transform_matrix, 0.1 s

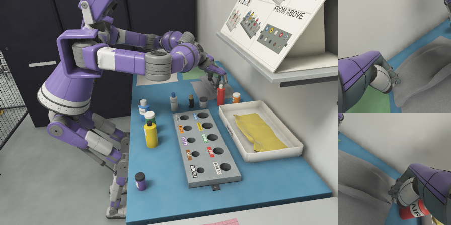R 636 -105 62, 4 0 -100, 100 0 4, 0, tips 12 40 122, 23 49 125, 3 59 125, -13 54 122. L 635 83 60, 3 0 -100, -100 0 -3, 0, tips 12 -48 120, 21 -46 124, 4 -57 124, -13 -50 122. Base. Camera 326 -1164 597, 5 85 -52, 99 -11 -8
right matrix: 0.004 0.999 0.036 0.636 1.000 -0.004 0.003 -0.105 0.003 0.036 -0.999 0.062; gripper: 0.000; thumb: 0.012 0.040 0.122; index: 0.023 0.049 0.125; middle: 0.003 0.059 0.125; ring: -0.013 0.054 0.122
left matrix: 0.000 -1.000 0.029 0.635 -1.000 0.000 -0.001 0.083 0.001 -0.029 -1.000 0.060; gripper: 0.000; thumb: 0.012 -0.048 0.120; index: 0.021 -0.046 0.124; middle: 0.004 -0.057 0.124; ring: -0.013 -0.050 0.122
base: 0.000 0.000 0.000

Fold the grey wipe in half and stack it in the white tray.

right matrix: 0.004 1.000 0.028 0.634 1.000 -0.004 -0.001 -0.104 -0.001 0.028 -1.000 0.059; gripper: 0.039; thumb: 0.013 0.017 0.123; index: 0.024 0.073 0.127; middle: 0.004 0.074 0.125; ring: -0.013 0.074 0.122
left matrix: 0.000 -1.000 0.025 0.632 -1.000 0.000 0.007 0.082 -0.007 -0.025 -1.000 0.057; gripper: 0.037; thumb: 0.015 -0.015 0.125; index: 0.022 -0.074 0.126; middle: 0.004 -0.075 0.125; ring: -0.013 -0.078 0.123
